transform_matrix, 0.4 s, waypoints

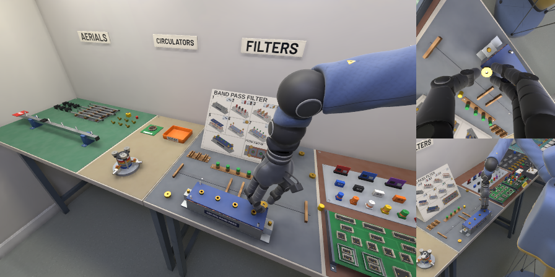R 535 -26 93, 0 1 -100, -64 77 1, 20, tips 0 -22 176, 15 20 178, -15 21 178. Camera 140 24 578, 78 27 -57, 32 -95 0
matrix: -0.772 -0.635 0.000 0.535 -0.635 0.772 0.010 -0.026 -0.006 0.007 -1.000 0.093; gripper: 0.020; thumb: 0.000 -0.022 0.176; index: 0.015 0.020 0.178; middle: -0.015 0.021 0.178

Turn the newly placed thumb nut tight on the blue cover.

matrix: -0.096 -0.995 0.002 0.536 -0.995 0.096 0.008 -0.024 -0.009 -0.001 -1.000 0.093; middle: -0.015 0.020 0.179
